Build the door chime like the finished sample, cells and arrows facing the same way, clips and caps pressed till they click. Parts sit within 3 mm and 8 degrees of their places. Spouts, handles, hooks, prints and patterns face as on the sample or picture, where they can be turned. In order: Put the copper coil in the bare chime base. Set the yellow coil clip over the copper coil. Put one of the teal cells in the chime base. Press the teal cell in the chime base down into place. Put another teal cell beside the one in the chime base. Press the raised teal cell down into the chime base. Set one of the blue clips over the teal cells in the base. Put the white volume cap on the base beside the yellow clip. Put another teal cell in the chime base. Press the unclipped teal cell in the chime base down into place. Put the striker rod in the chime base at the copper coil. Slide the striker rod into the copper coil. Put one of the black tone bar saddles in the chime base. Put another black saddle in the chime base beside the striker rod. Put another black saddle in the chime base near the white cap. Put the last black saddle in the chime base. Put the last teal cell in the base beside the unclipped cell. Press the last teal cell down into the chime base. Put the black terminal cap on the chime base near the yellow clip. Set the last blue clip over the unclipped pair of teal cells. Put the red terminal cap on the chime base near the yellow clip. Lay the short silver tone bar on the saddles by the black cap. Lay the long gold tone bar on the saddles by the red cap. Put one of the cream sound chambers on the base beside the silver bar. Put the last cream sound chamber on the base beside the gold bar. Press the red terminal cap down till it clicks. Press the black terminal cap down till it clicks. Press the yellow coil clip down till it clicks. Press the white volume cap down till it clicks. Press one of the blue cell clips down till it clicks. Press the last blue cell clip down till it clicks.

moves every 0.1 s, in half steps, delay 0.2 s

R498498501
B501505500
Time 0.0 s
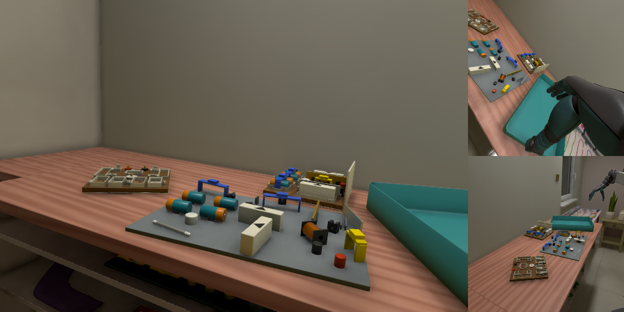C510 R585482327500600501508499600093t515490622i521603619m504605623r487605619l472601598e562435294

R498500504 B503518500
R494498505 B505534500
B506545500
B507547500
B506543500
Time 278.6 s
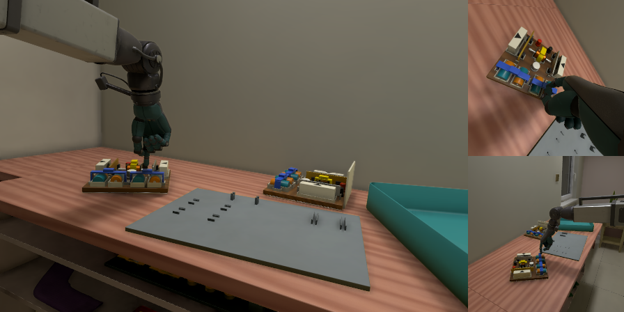C510 R451536424500594465509535593000t533578594i529610616m505529574r492526569l481529564e443476393

R501512502
R501510502
R500510500
R500512500
R500514500
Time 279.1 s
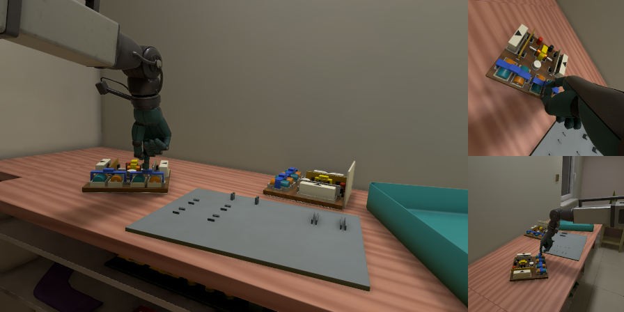C510 R452539424500594465509535593000t533578594i529610616m505529574r492526569l481529564e443478393

R500518500498500501500
R500524500
R501528502
R500530500
R502530499
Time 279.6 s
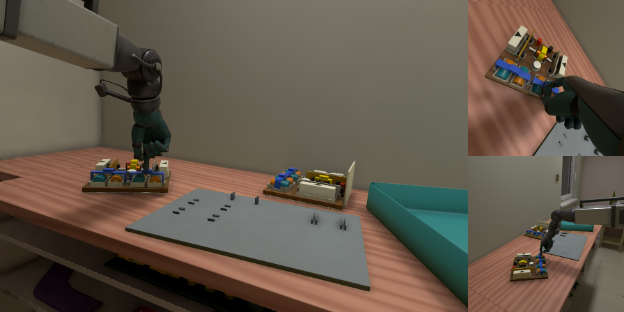C510 R451540424499595468509532594000t533578594i528609616m505529574r492526569l481529564e443479391

R502530499i501503499
R502530499i501504498
hold
hold
Ri502506498
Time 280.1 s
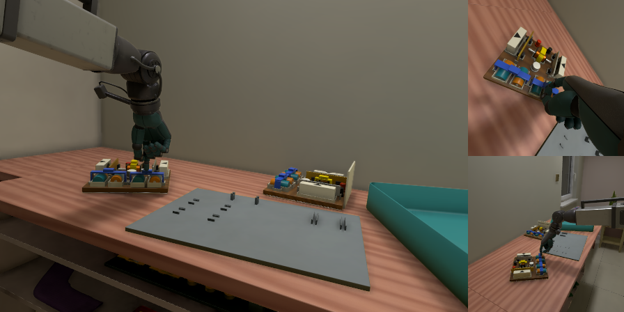C510 R452540424499596471509529595000t533578594i528607616m505529574r492526569l481529564e444480390

hold
R500520500
R500512500
R500502500i502506497
R500490500i502507497
R500482500
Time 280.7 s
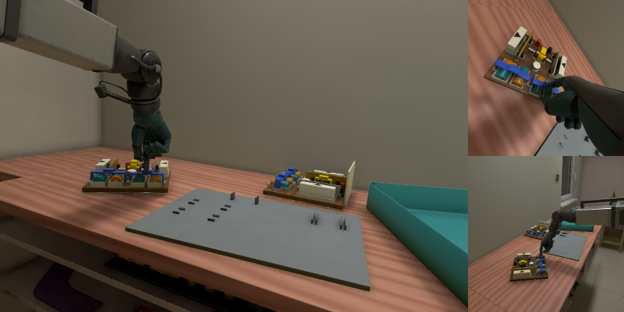C510 R452540424499595470509530595000t533578594i529608616m505529574r492526569l481529564e444480390

R494478500494496500500i499500500
R473484497497484500500i499496502
R448492495497470500500
R428498493497460500500
R423500490498456501500
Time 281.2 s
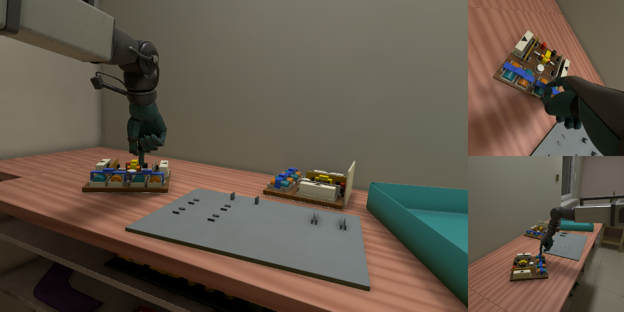C510 R448536423503594465501535594000t533578594i529612615m505529574r492526569l481529564e442476392

R445504491500468500500
R473504497500484500500
R493504501
hold
hold
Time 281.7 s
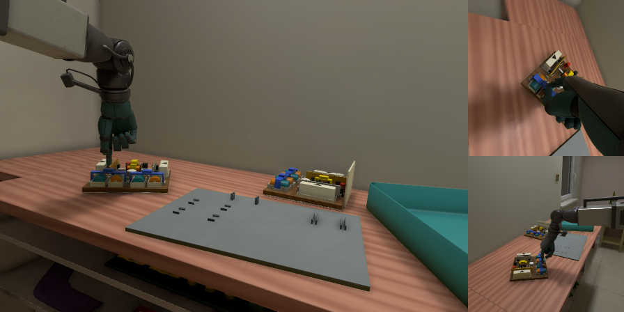C510 R434536421513594467476535590000t533578594i529611616m505529574r492526569l481529564e431476390

hold
hold
R500500500
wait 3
R501504502
R501506502
R501508502
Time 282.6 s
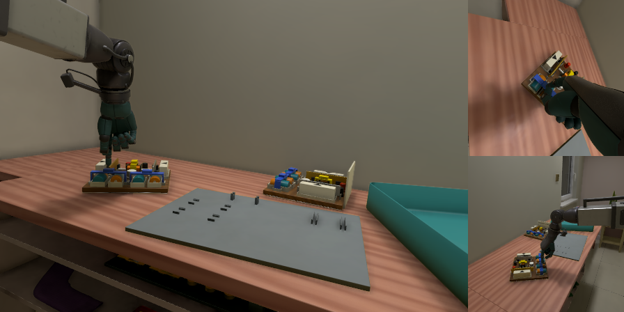C510 R434536421512594467476535591000t533578594i529611616m505529574r492526569l481529564e430476390

R500510503
R498512501
R500512500
R501512502
R501512502
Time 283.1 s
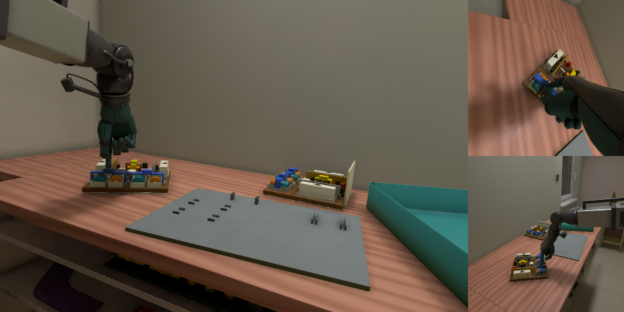C510 R434539421512594467476535590000t533578594i529611616m505529574r492526569l481529564e430478390

R500518500
R500524500i499501499
R501528502
R503530500493500498500
R503528500
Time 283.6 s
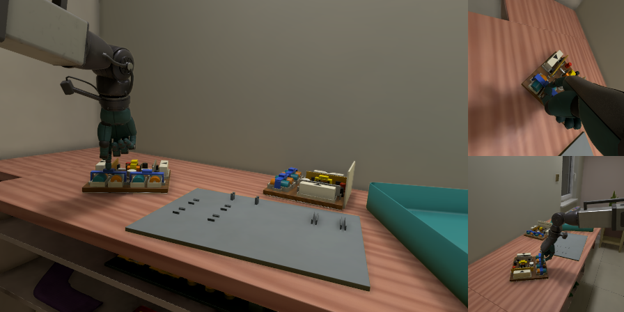C510 R434540421511595470476532592000t533578594i529609616m505529574r492526569l481529564e431479389

R502528499
R502528499
hold
hold
R500520500
